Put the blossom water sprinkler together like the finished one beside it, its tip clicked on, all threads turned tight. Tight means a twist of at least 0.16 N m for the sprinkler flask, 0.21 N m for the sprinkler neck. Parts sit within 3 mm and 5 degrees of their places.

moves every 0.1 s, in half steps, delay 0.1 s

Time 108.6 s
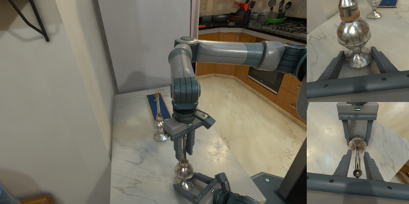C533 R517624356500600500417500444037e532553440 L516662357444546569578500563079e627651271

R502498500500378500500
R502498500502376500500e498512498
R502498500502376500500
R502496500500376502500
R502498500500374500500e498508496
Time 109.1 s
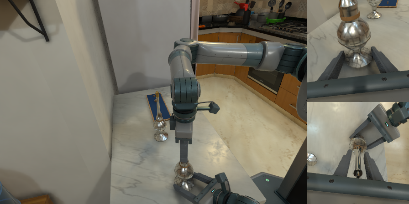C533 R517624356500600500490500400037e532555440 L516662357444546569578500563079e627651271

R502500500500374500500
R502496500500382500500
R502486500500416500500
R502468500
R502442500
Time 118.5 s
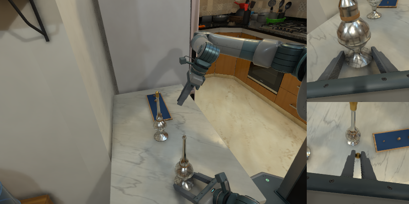C533 R522614426457590504509499600016e564561506 L516662357444546569578500563079e627651271

R517444369500464500500e427456406
R511444366500464500500e432454402
R503446368498464500500
R495446367498464500500
R491448367498466500500
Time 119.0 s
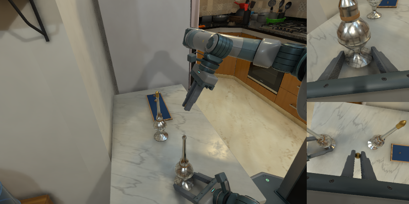C533 R525603398457590493482499598016e548552486 L516662357444546569578500563079e627651271

R489446367500466500500
R488448369500466502500
R490452375500468502500
R491468391498472502500
R493484413498478500500
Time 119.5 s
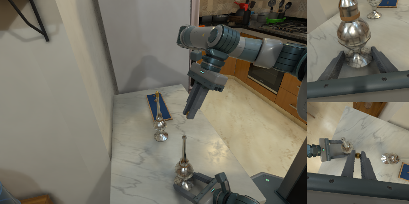C533 R522592370461590483458499591016e539546464 L516662357444546569578500563079e627651271

R497506442498484500500e487504461
R499518466
R501522484
R502518494500498502500
R502512498
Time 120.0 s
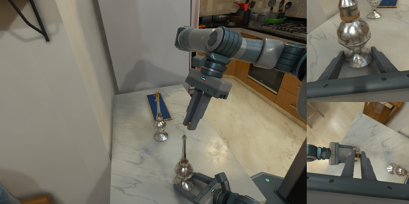C533 R521593358463590478449500586016e536546455 L516662357444546569578500563079e627651271

hold
R502500500
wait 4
R502498500
hold
hold
R496500496498500500500
R489500493
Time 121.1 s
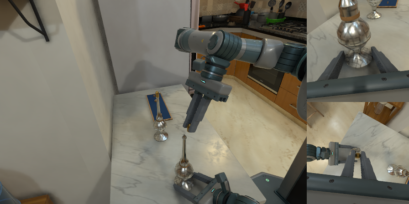C533 R521594358463590478448499586016e536547455 L516662357444546569578500563079e627651271

R479502488496500498500
R475504486496500498500
R483508489
R491512491
R500512496
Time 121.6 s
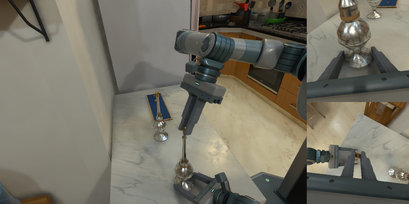C533 R517595356464590476448502586016e535549455 L516662357444546569578500563079e627651271

R502512498
hold
hold
hold
R502506500
R502510500
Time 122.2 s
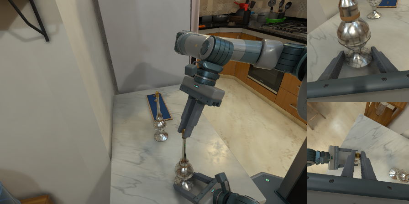C533 R516597355463590476448502586016e535550455 L516662357444546569578500563079e627651271

R502516500
R502520502
R502526502
R502530502
R502530500
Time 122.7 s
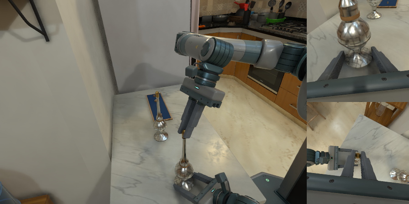C533 R517599355463589475448502585016e535551455 L516662357444546569578500563079e627651271

R504526502
R502528502
hold
hold
hold
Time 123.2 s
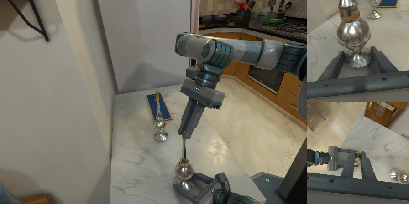C533 R516599355462589475448502585016e535552456 L516662357444545569578500563079e627651271

R502522502
R502518502
R502510502
R502502502
R502498500
R502494500
hold
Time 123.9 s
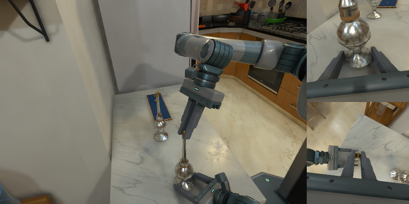C533 R516599355463590475448502585016e535551455 L516662357444546569578500563079e627651271

hold
hold
R504496500500500500540 L502498500500500500540
R504498500 L502498500500500500540
L502498500500500500540
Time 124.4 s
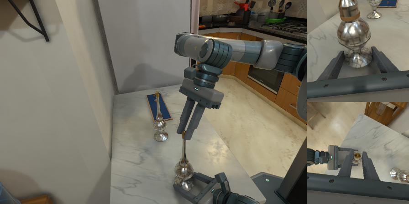C533 R516599355464590476448502586040e535551455 L516662357444546569578500563096e627651271

hold
R502498500 L502498500
R504490502 L506494494
R508480503 L511488489
R513462507 L520478478
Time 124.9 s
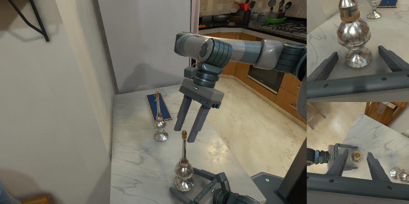C533 R517598356464590476448502586056e535551455 L517662357444546569578500563120e627650270

R519448514 L529470468
R528440528 L538460457
R537438545 L544454449
R549446570e527468560 L553452444
R557454587 L559452441
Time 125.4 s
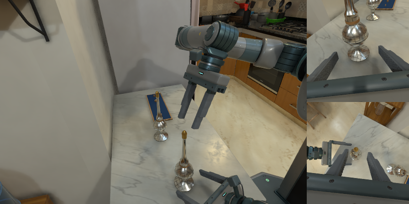C533 R521588361464590476448502586056e537546459 L523655349444546569578500563120e631649264

R561466595 L561456441
R557474591 L561462445
R544482572 L550472458
R532488551 L537480469
R518494528 L521488484
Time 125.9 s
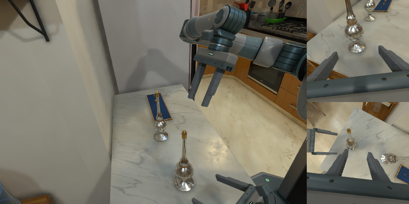C533 R533581380464590475448503585056e545542477 L535647337444546569578500563120e642645251

L511494491
hold
hold
hold
R504498500
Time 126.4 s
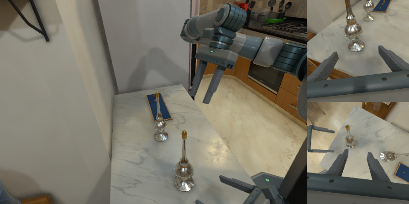C533 R533581381464590476448502585056e546542478 L537646336444546569578500563120e643644249

hold
hold
hold
hold
hold
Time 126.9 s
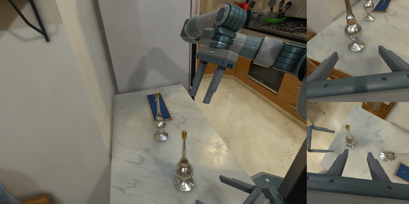C533 R534581381464590476448502586056e546542478 L537646336444546569578500563120e643644249

done
